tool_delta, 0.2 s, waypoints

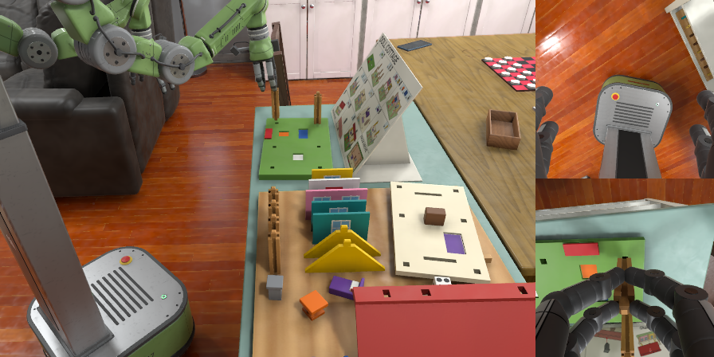R -21 533 1266, 14 99 -1, 7 0 100, 0, tips 18 -6 146, 18 7 146, -18 11 148, -18 -13 148. L -406 552 1366, 0 100 0, 82 0 -57, 126, tips 18 74 147, 18 -74 147, -18 -74 147, -18 74 147. Base. Camera 679, -2 57 82, 100 4 0

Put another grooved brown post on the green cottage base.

R500501505499500500500t500502499i500497499m500491497r500508497 L500501500501500501500 B500500500
